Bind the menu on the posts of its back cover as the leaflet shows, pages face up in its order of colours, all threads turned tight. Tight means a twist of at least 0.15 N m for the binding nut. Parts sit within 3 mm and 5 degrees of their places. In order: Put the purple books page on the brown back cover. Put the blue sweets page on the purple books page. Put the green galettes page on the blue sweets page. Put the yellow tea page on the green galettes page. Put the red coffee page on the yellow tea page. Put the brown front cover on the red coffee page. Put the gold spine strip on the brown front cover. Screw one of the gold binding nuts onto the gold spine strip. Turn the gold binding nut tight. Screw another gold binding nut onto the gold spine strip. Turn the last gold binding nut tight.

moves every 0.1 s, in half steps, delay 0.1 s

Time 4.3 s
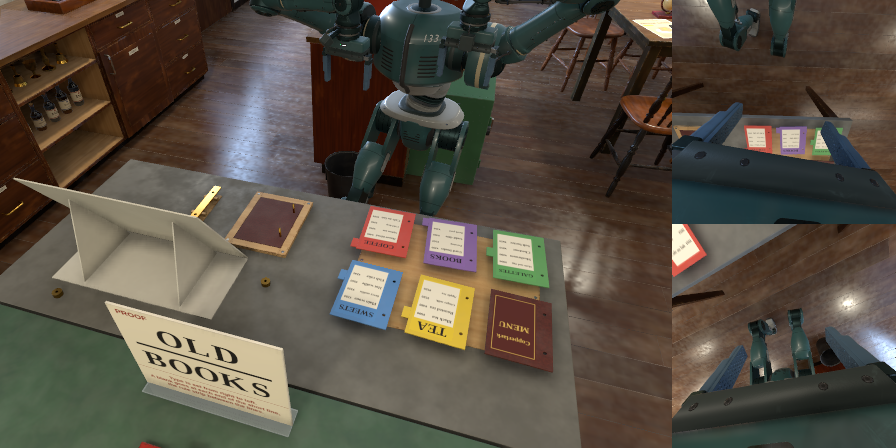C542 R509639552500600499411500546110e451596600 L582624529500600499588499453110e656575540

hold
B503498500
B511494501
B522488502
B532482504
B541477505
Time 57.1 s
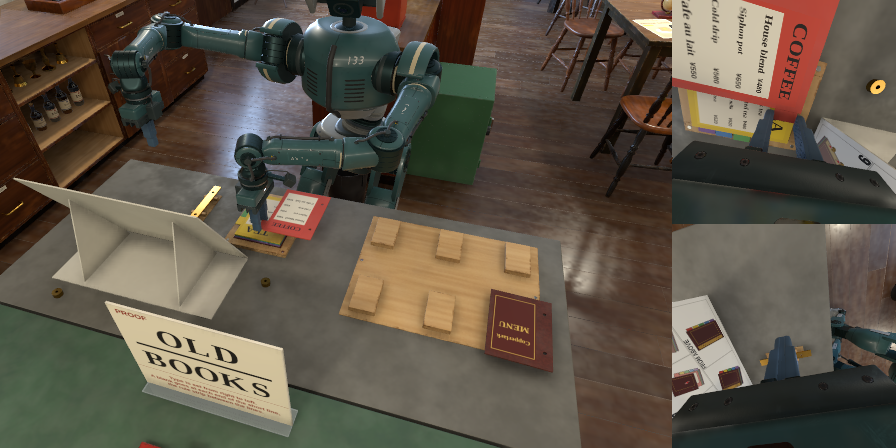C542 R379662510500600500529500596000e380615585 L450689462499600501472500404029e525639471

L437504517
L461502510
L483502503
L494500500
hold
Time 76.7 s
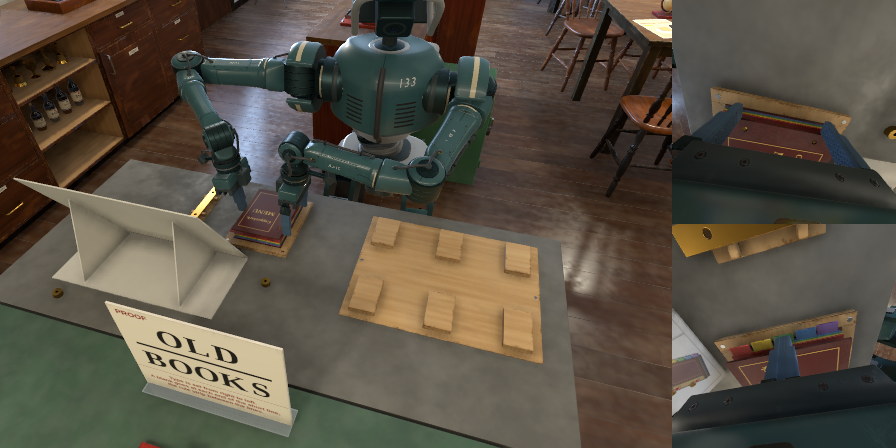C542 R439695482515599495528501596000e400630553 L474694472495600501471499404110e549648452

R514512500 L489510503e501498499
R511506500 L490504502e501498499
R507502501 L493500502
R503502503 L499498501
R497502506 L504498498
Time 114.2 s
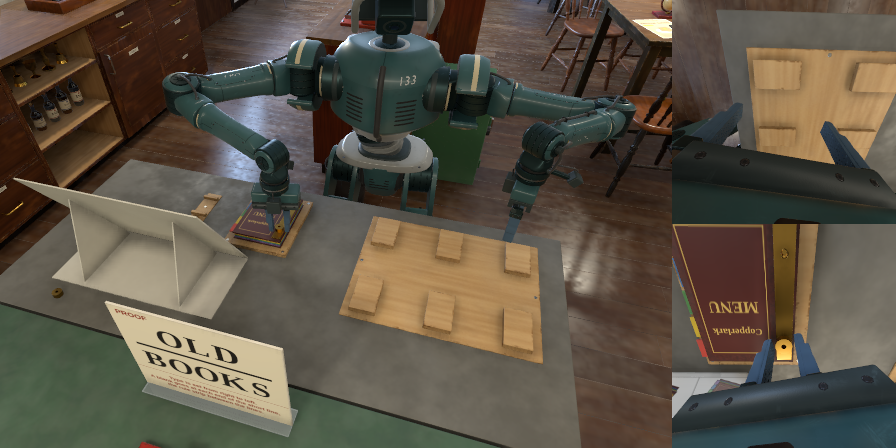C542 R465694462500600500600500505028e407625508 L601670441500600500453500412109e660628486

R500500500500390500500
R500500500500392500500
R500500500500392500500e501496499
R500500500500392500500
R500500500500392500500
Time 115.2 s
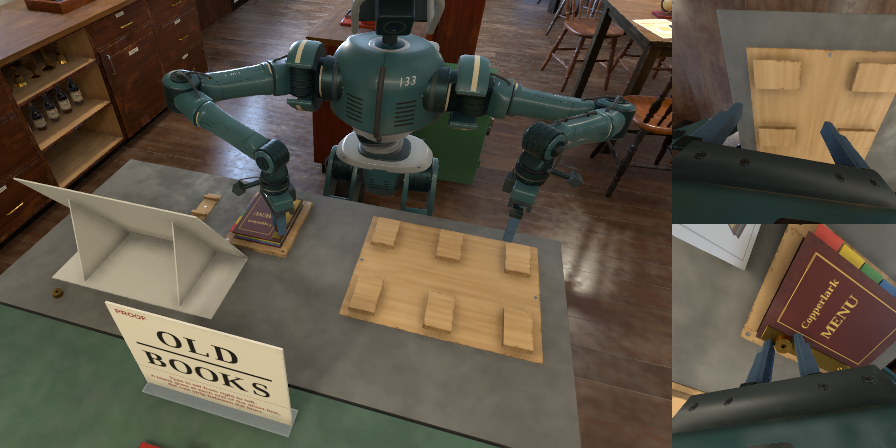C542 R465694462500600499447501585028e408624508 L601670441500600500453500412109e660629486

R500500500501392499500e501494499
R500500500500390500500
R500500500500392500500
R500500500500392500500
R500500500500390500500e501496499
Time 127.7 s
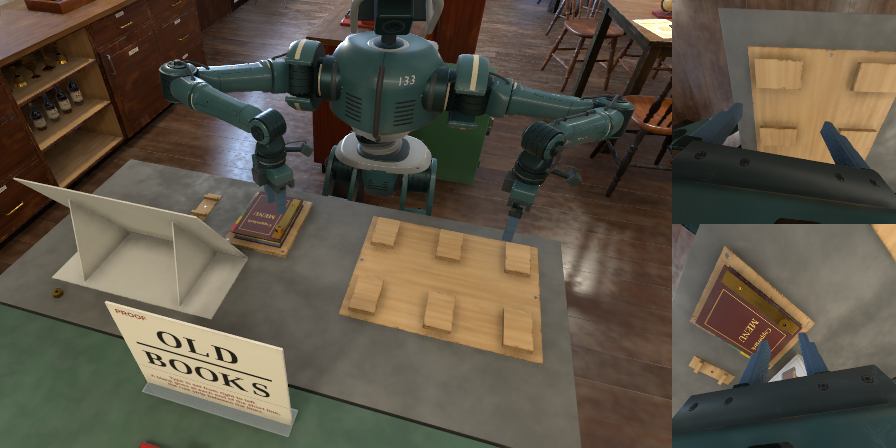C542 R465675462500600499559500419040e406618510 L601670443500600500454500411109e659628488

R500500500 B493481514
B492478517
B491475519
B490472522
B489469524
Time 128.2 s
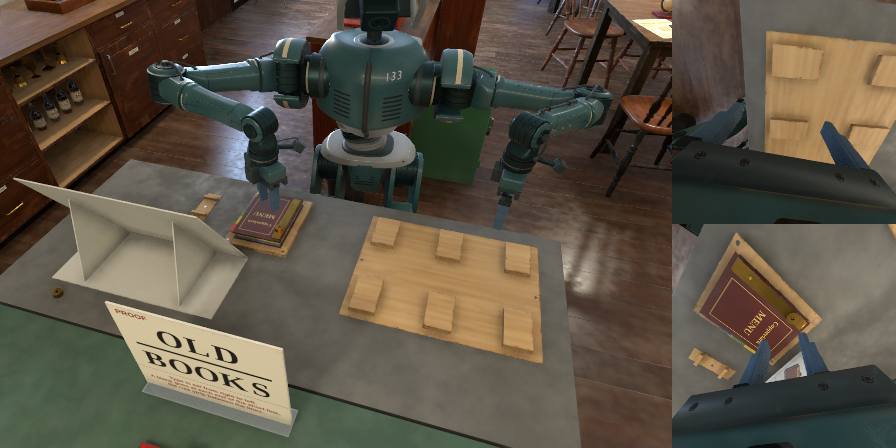C542 R460675464500600499563499423040e398618509 L597670453500600500459500409109e652628502

B489467525
B488466527
B487464529
B487463529
B487462529
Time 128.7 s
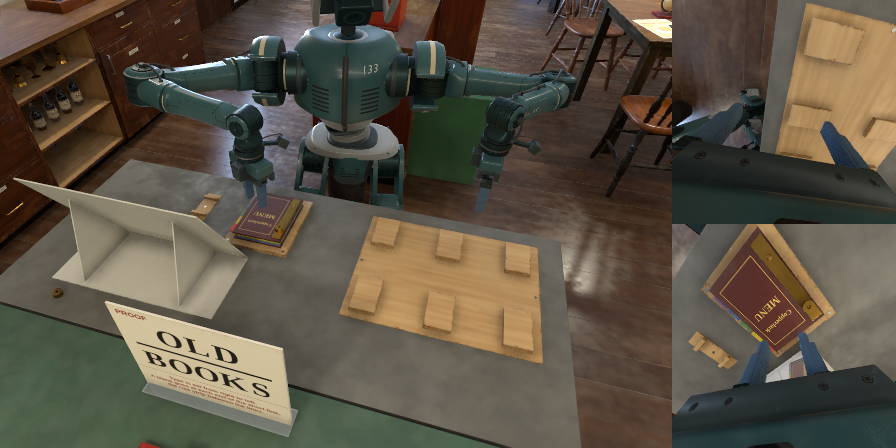C542 R451675467500600499571499430040e386618505 L589670470500600500469500405109e639628524

B487462530
B487462530
B486462529
B486463529
B487465528
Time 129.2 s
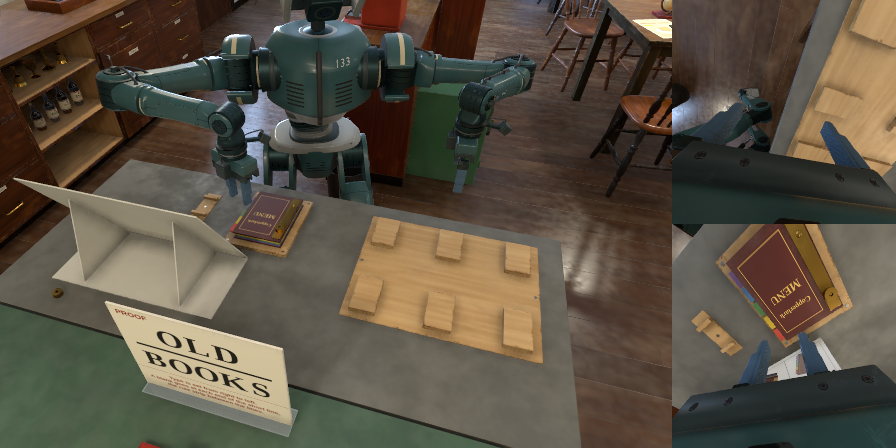C542 R441675469500600499579499438040e372618500 L578670488500600500480500402109e621628547

B488466527
B489468525
B490471523
B491473521
B491476518
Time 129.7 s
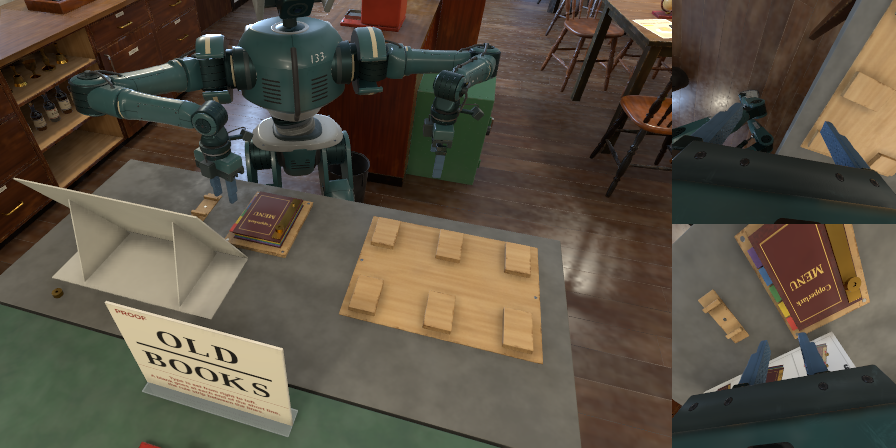C542 R432675470500600499584499446040e360618494 L566670503500600500489500401109e604628566

B492479516
B494483514
B495487511
B496490508
B497494504
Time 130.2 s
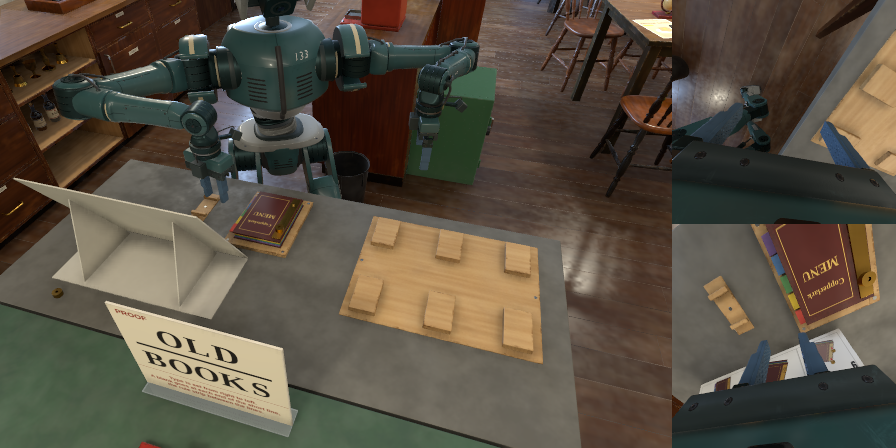C542 R427675470500600499587499451040e354618489 L559670511500600500495500400109e592628576

hold
B500499501
hold
B499498502
B499497502
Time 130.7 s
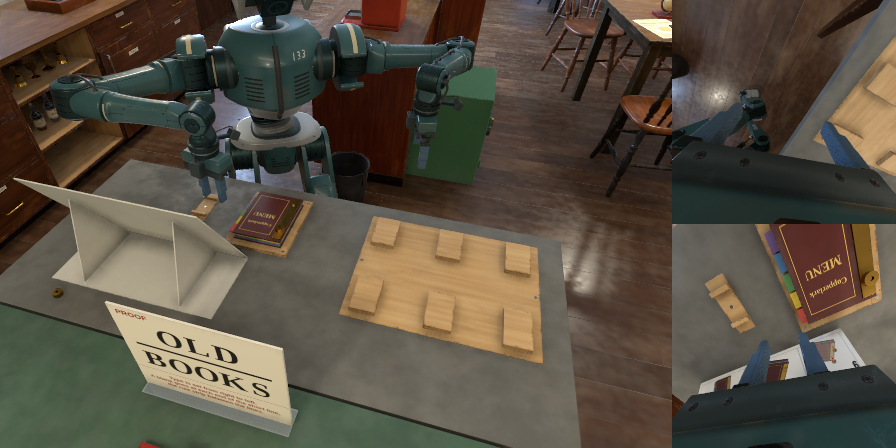C542 R426675471500600499588499452040e353618489 L558670512500600500496500400109e591628578

B498496503
B498495504
B498494504
B498494505
B498493505
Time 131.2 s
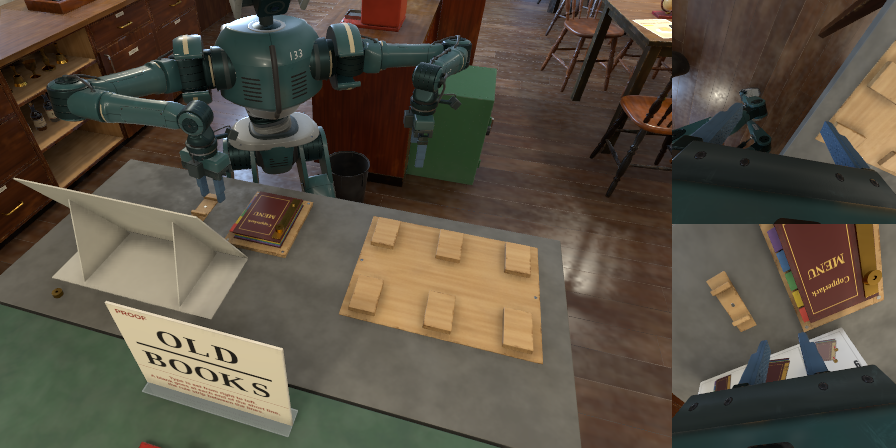C542 R425675471500600499588499453040e351618488 L556670514500600500497500400109e588628580

B497493506
B497492506
B497492507
B497491507
B496491507
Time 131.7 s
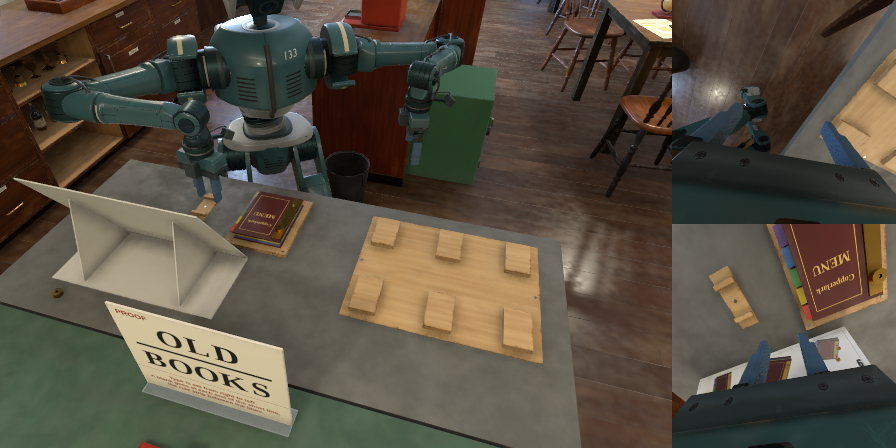C542 R423675471500600499589499455040e349618486 L553670516500600500500500400109e584628583

B496490507
B496490508
B497490508
B497490508
B496490508
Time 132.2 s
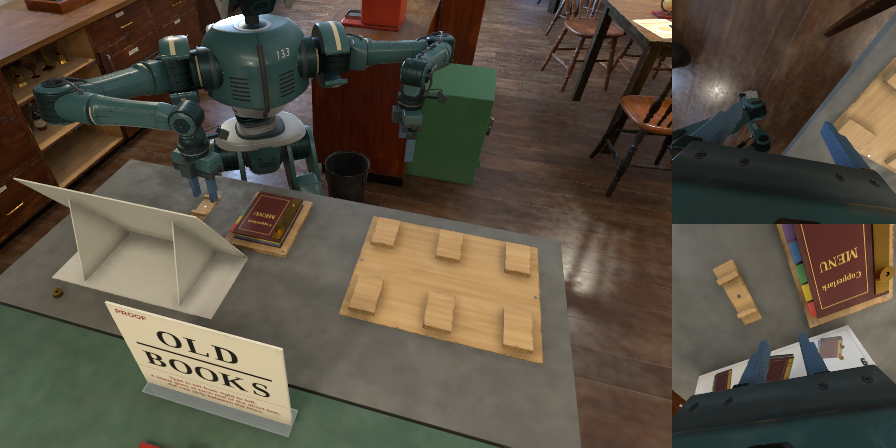C542 R420675470500600499591499458040e346618484 L549670520500600500503500400109e578628588

B496490508
B496491507
B496491507
B497491507
B497491507
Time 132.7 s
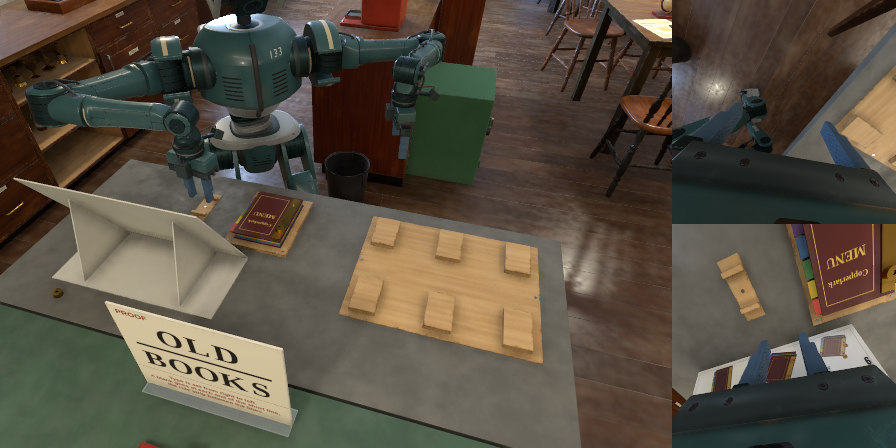C542 R418675470500600499592499461040e343618482 L545670524500600500506500400109e571628592

B497492507
B497492506
B497493505
B497493505
B498494505
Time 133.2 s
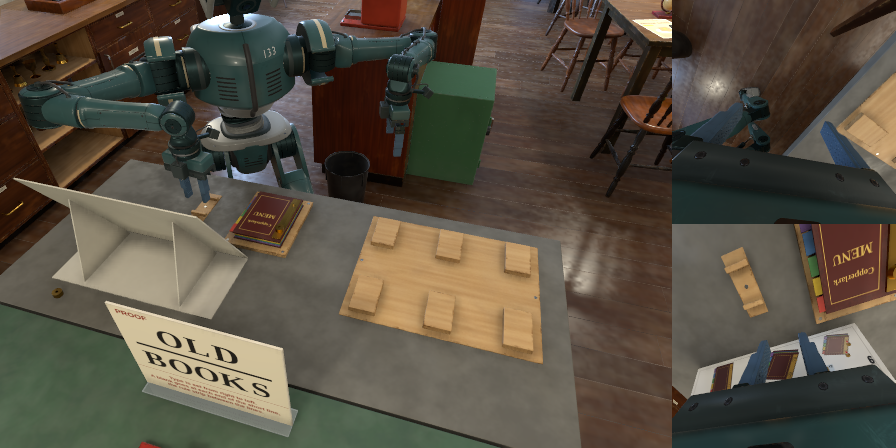C542 R415675470500600499593499463040e340618479 L541670526500600500508500400109e566628596

B498495504
B499496503
B499497503
B499497503
hold
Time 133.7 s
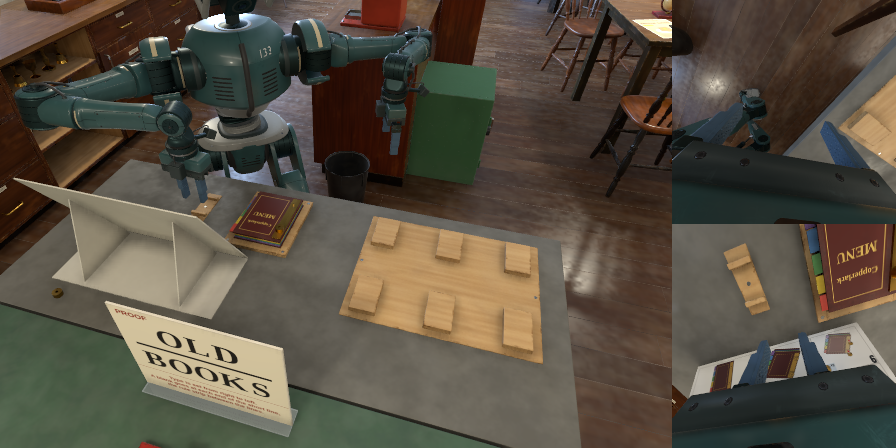C542 R414675470500600499593499464040e339618478 L539670528500600500510500400109e563628598

hold
hold
hold
hold
hold
hold
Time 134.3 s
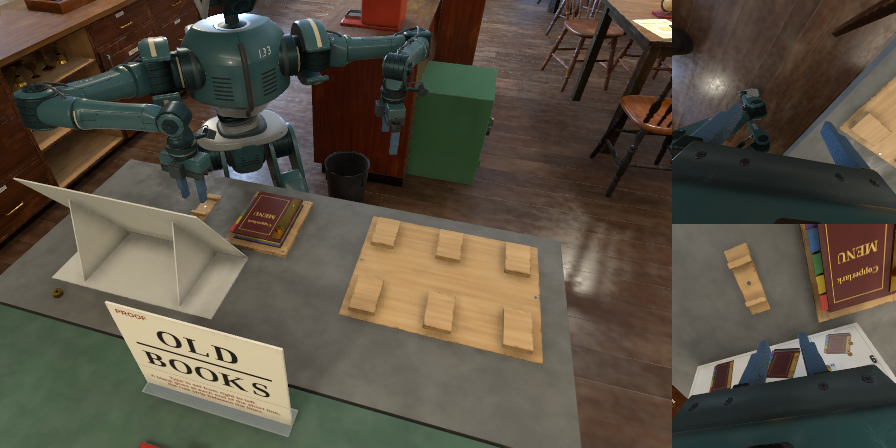C542 R414675470500600499593499464040e339618478 L539670528500600500510500400109e562628598

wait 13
R472494501501510499500
R442488503503520500500
R418484505503528500500
R407482505504532498500
R401480506504534498500
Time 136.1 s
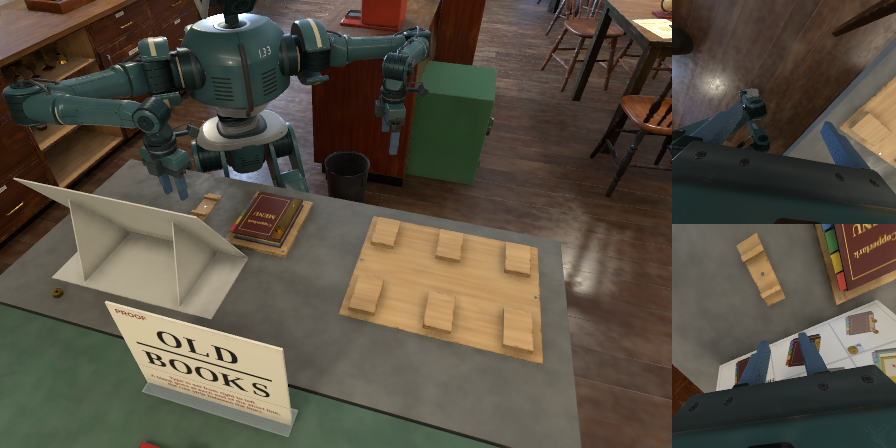C542 R400672470501600501586499450040e328620485 L539670528500600500510500400109e562628598

R400480507504534498500
R401480506504534498500
R401480506504534498500
R401480506503534497500
R401482506503534497500
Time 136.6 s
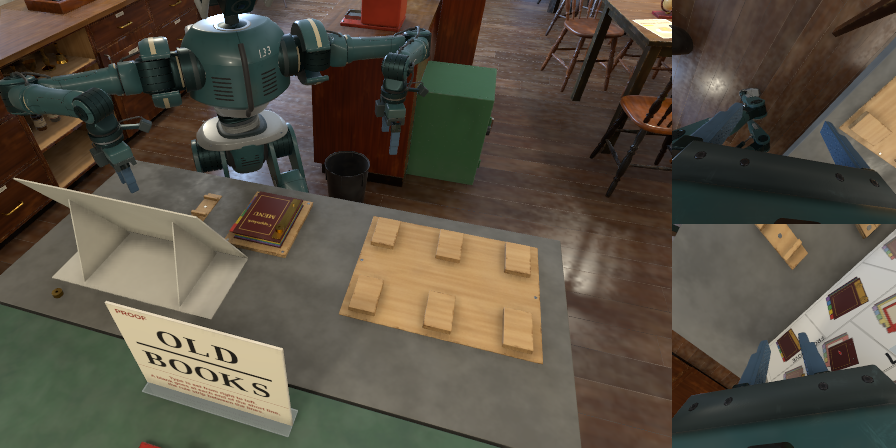C542 R373667472505600504565499424040e309626509 L539670528500600500510500400109e562628598

R400480504503532497500
R398480503503534497500e482530571
R398482503503536497500e489528558
R395482500503536497500e490512557
R401488491503536497500e493492545
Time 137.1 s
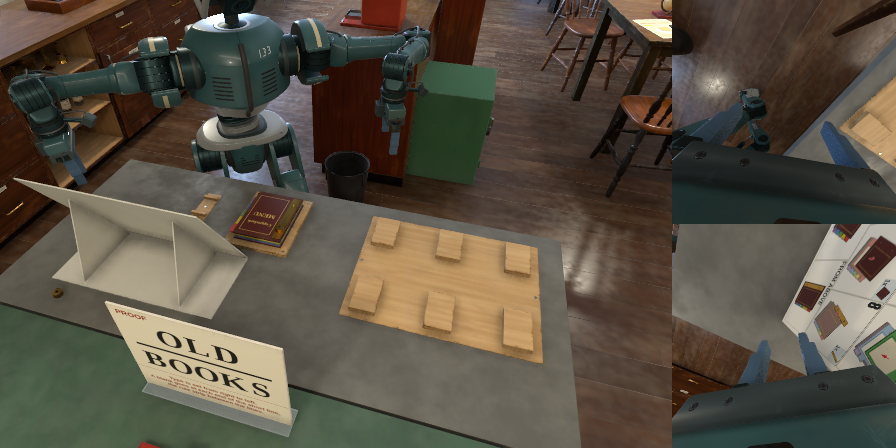C542 R345662473511599503537499407040e303634530 L539670528500600500510500400109e562628598

R412492483503534494500e495478531
R424500472503530494500e496472516
R438506464501526493500e499476499
R453514453501522493500
R466522446500520492500
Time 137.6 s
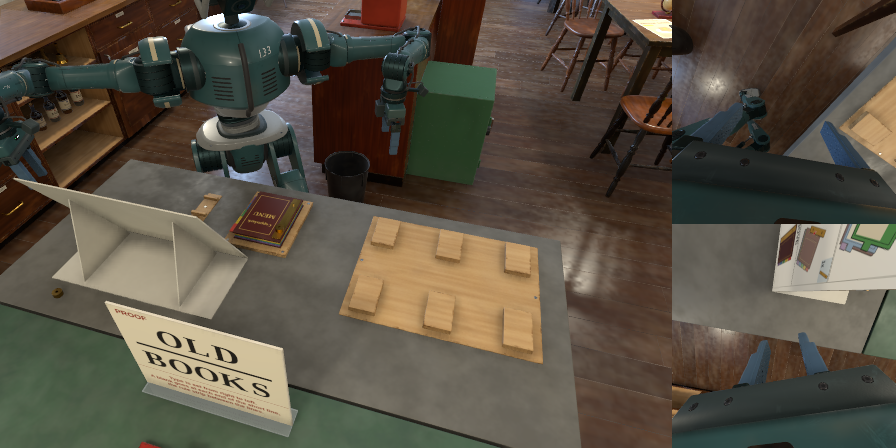C542 R323661466519598502509500400040e301629537 L539670528500600500510500400109e562628598

R480530437500516492500
R491536431498514490500
R502540428498512490500
R511540428498510490500
R519542427498508487500
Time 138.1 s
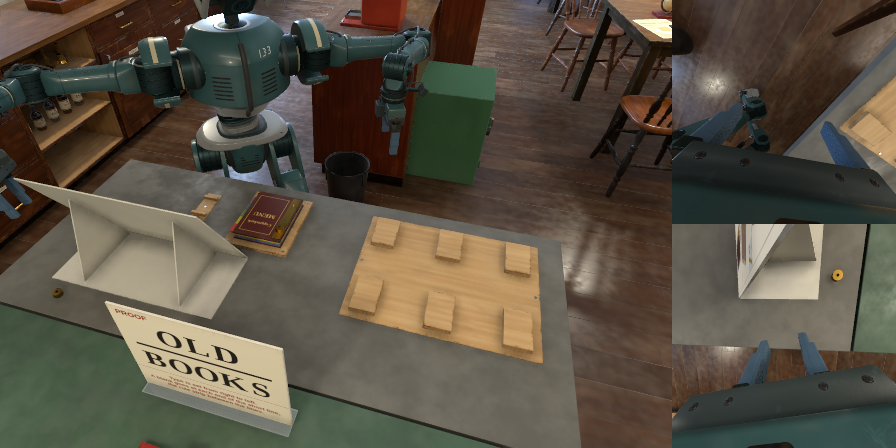C542 R320670449528596499495500400040e303628526 L539670528500600500510500400109e562628598

R525542430498506487500
R532542434498506490500
R541542437498504490500
R547542442497502489500
R549540445497502489500
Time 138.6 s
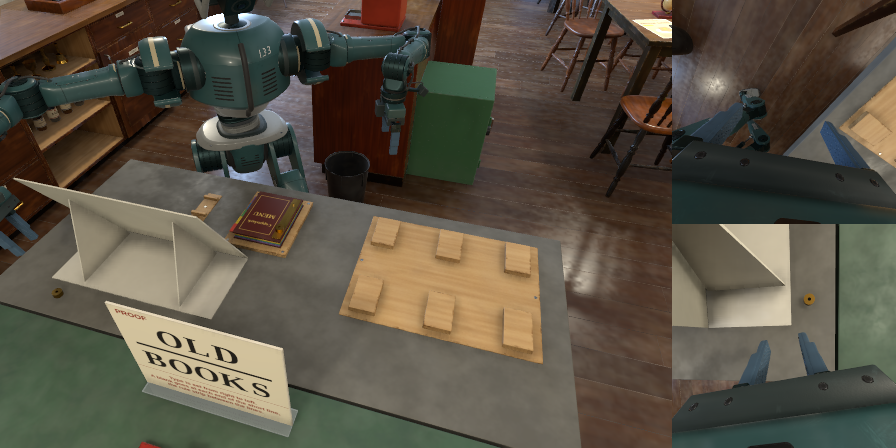C542 R328681431539592497490501401040e309628509 L539670528500600500510500400109e562628598

R548538449497500492500
R547536453498500493500
R540530461498500493500
R530522471498500493500
R516512483
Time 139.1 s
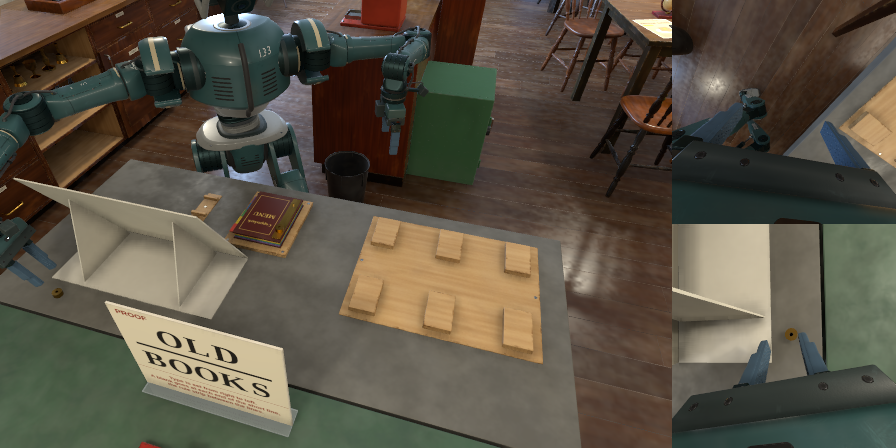C542 R340691418547588495490500401040e317632496 L539670528500600500510500400109e562628598

R508506491
hold
hold
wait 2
R497512500
R497526500
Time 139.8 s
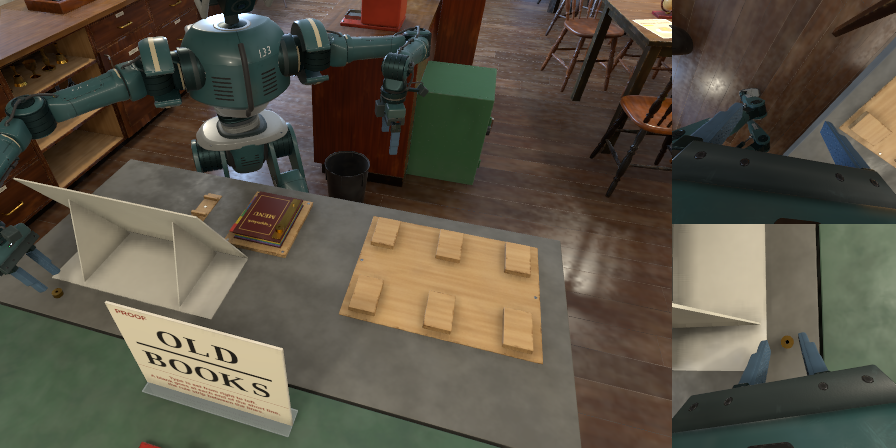C542 R342692416547588495489500401040e319633494 L539670528500600500510500400109e562628598

R499534499
R500534497
R503528500
R504522501
hold
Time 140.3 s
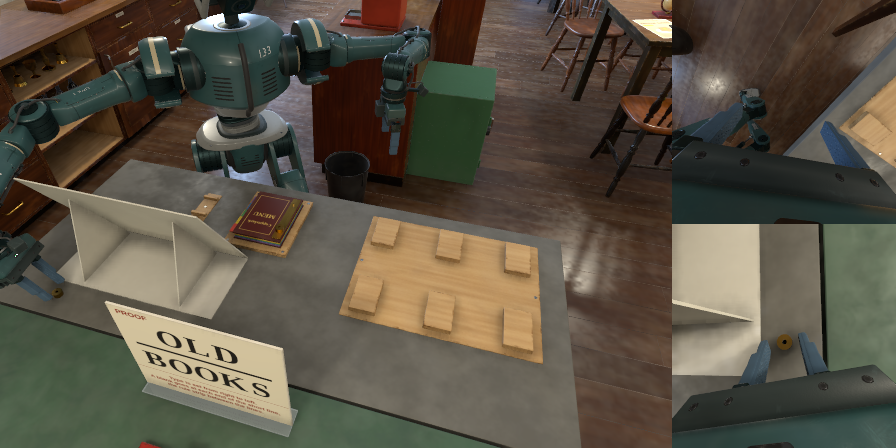C542 R342700416547588495489500401040e321635493 L539670528500600500510500400109e562628598

R501502499
hold
R500500500
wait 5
R499500501499500499460
hold
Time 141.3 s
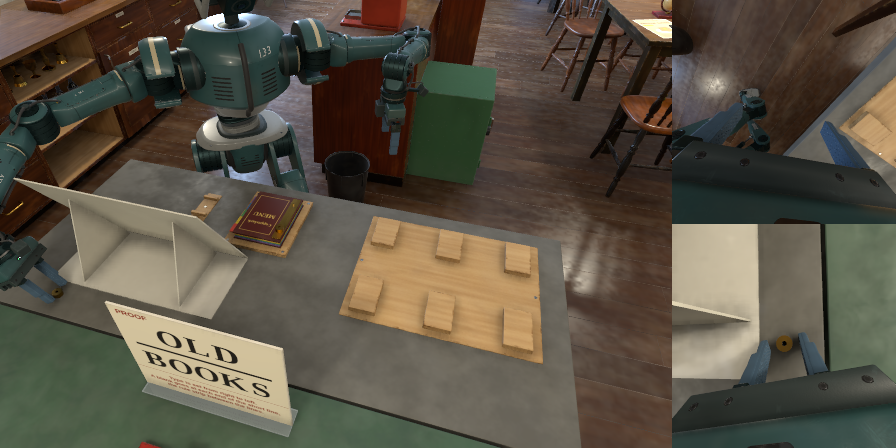C542 R342702416548588495489500401040e321636492 L539670528500600500510500400109e562628598

R500500500
hold
hold
hold
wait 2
R490478502
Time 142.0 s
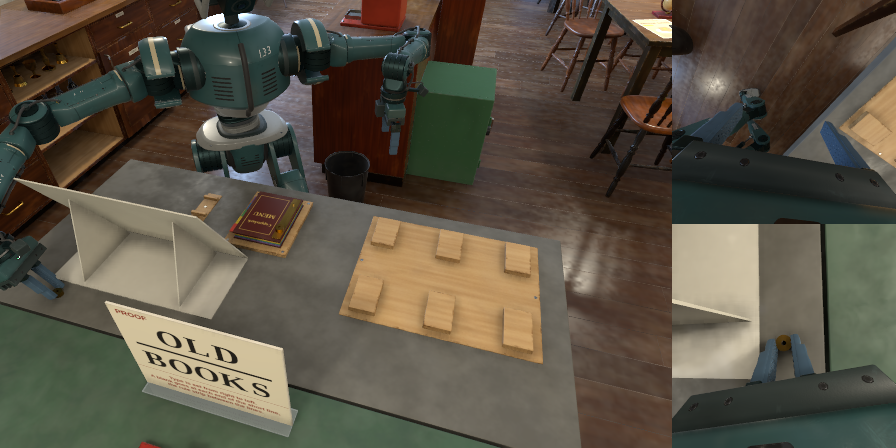C542 R342702416548588494489499401020e321636493 L539670528500600500510500400109e562628598

R480456506
R471442519500500503500
R461440535
R453442552502500504500
R451446566502500504500
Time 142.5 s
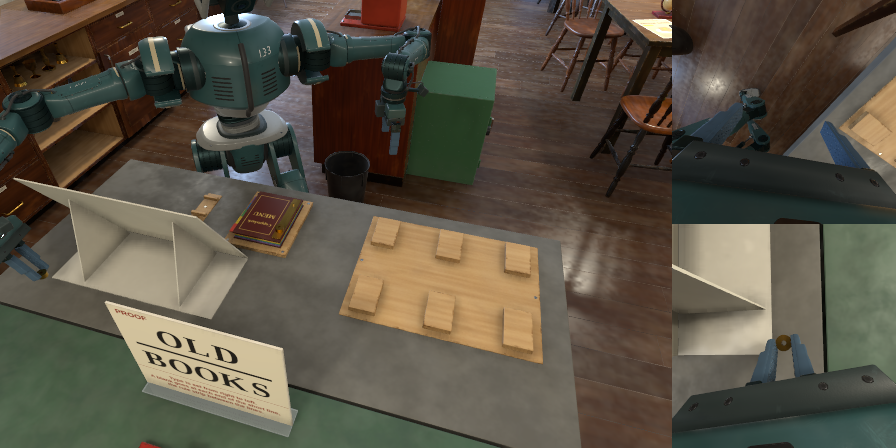C542 R335689422546589494489499401020e316632498 L539670528500600500510500400109e562628598

R454450575502494507500
R458452579503490508500
R463450586502484510500
R470448593500478511500e475500573 Le500498500
R476450598502472513500e479506571
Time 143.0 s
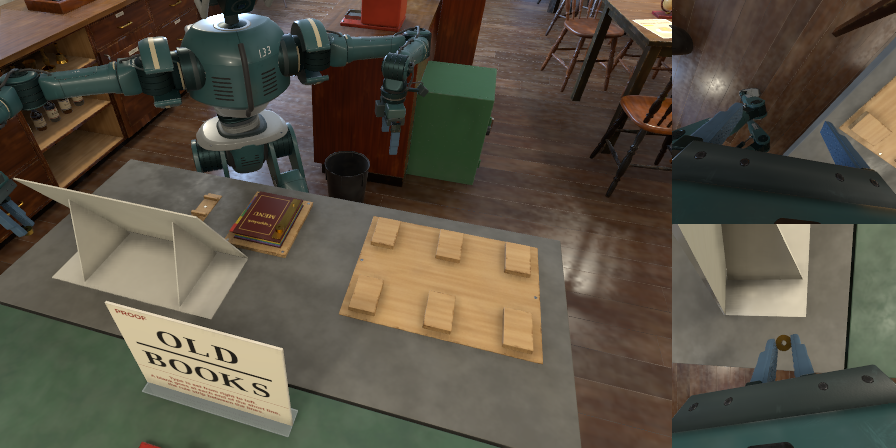C542 R323675444539592498498499400020e306627518 L539670528500600500510500400109e562628598

R483454597500468514500e483504567
R494460585500464514500e490502554
R505468573500458511500
R522476564499446510500e497488535 Le499500499
R534482557497436509500e499470530
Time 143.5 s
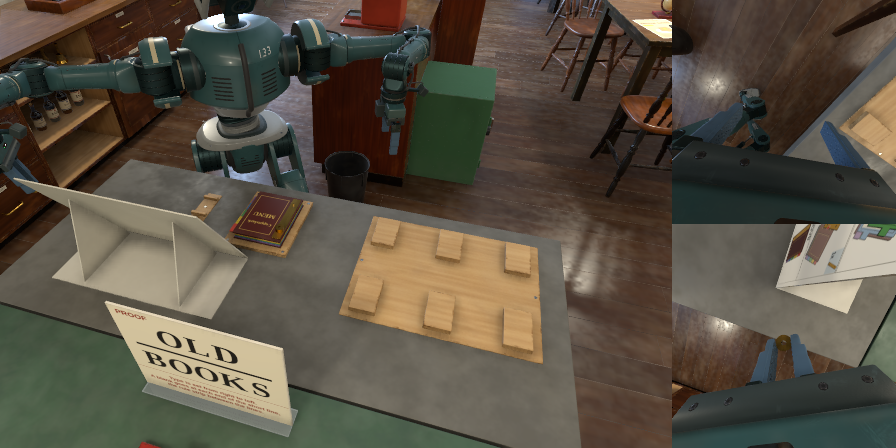C542 R321664468525596508532499405020e302628536 L539670528500600500510500400109e562628598

R548488551496426507500e501460523
R562494545496416504500e503456511
R577504535497406503500e503468491
R590510530496396502500e503494467
R595514521496396499500e503514450
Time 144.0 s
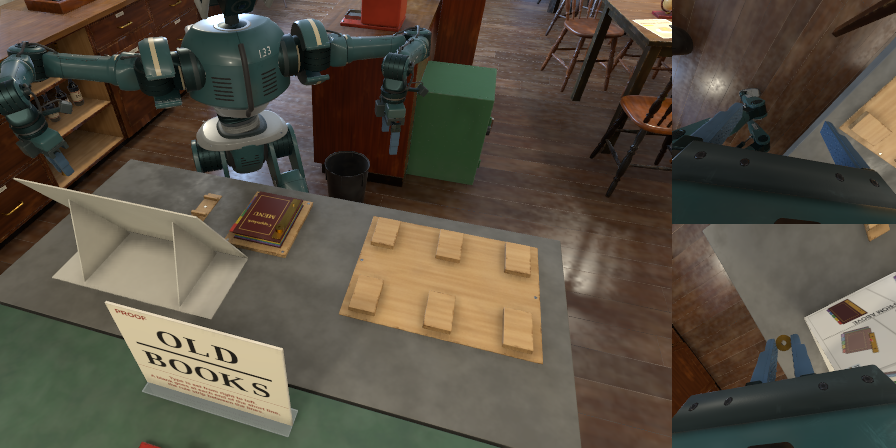C542 R338663480508598517590500457020e302619540 L539670528500600500510500400109e562628598

R595516516496396499500e507520435
R597516514496396499500e513522422
R595516513497398497500e520526412
R595516513498398496500
R597518511498398496500
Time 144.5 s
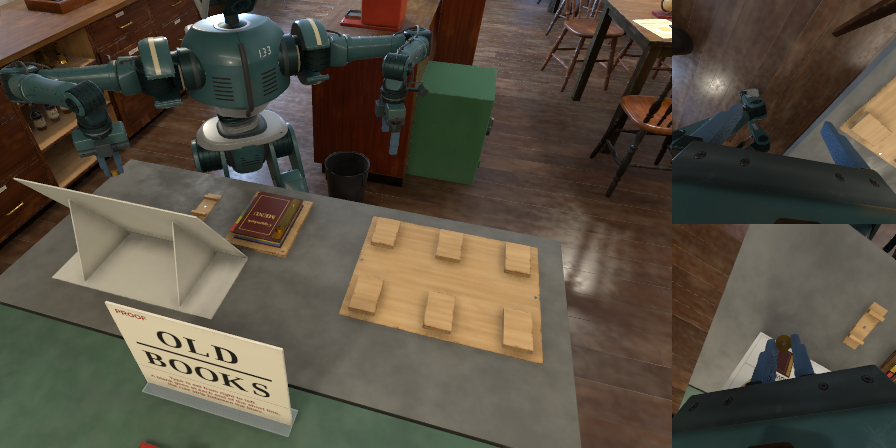C542 R364667485492599512584500554020e305624521 L539670528500600500510500400109e562628598

R598518510498398496500
R599516509500398494500
R601516507500400494500e579528399
R602518509500398494500e588516407
R602516514501398493500e590498420
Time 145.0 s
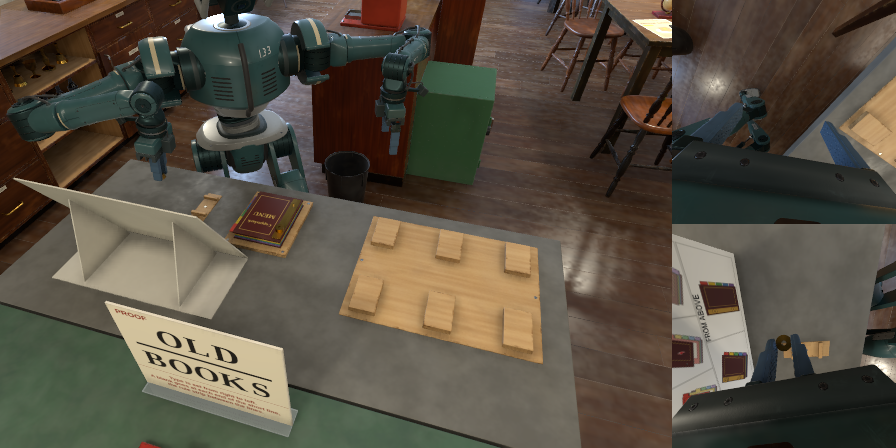C542 R392672488489599500502500600020e322633491 L538670528500600500510500400109e562628598

R598516519503400494500e589486432
R598516516501398496500e595482441 Le500500500
R599518509500396500500e602494445
R600520501496398502500e608492456
R600520499493398502500e605478467
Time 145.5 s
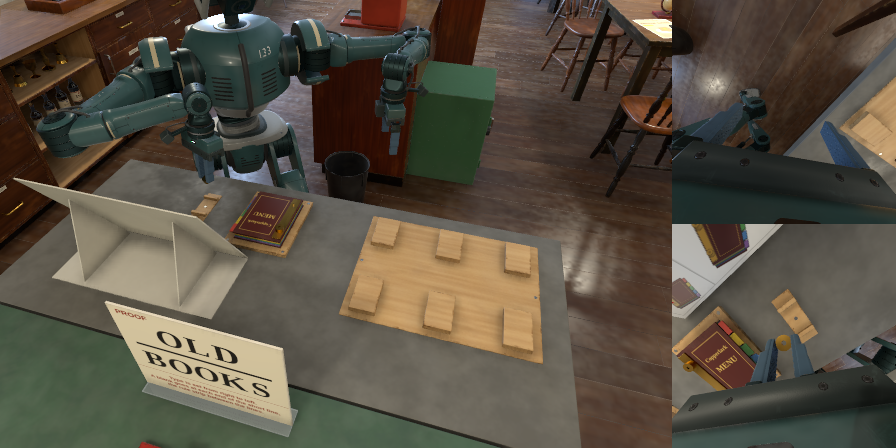C542 R419677491494599492418499557020e349632472 L539670528500600500510500400109e562628598

R602522494487398502500e598486477 Le500500500
R602522489483400500500
R604524486480398495500
R606524482477398489500
R608524479476398485500
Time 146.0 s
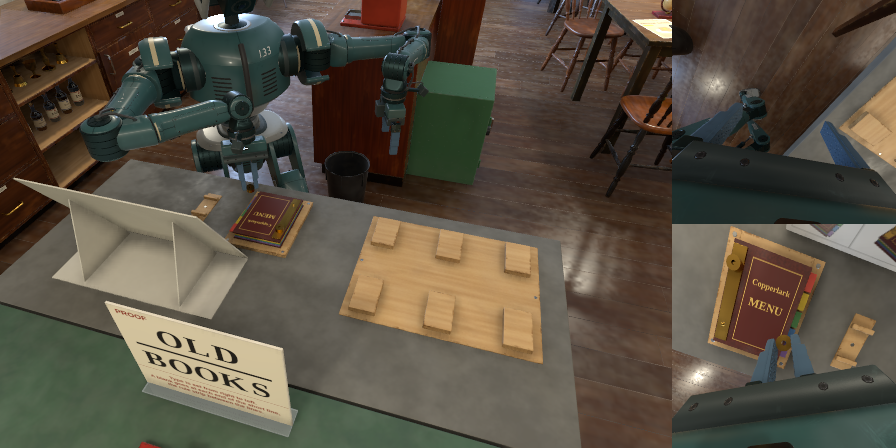C542 R448683489509597476407500463020e375630466 L539670528500600500510500400109e562628598

R606524482477402481500
R590520486482416478500
R568514490490436482500
R538508492495462487500
R515504495498484493500
